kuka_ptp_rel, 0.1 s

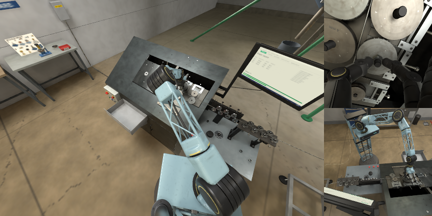R joints -41 68 -47 77 39 26 4, 968 139 1137, 48 -25 -84, 85 -10 52, 20, tips 0 -24 176, 30 120 161, 0 19 178, -30 124 158. Torso joints 796. Base. Camera 13 216 1940, 60 10 -79, 16 -99 0

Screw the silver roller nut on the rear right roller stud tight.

GRIP(2.5)
SET_thumb({thumb_x 0.0, thumb_y 3.9, thumb_z -2.3})
SET_index({index_x 0.0, index_y -3.7, index_z 3.6})
SET_middle({middle_x 0.0, middle_y -4.7, middle_z -2.8})
SET_ring({ring_x 0.0, ring_y -0.8, ring_z 0.9})
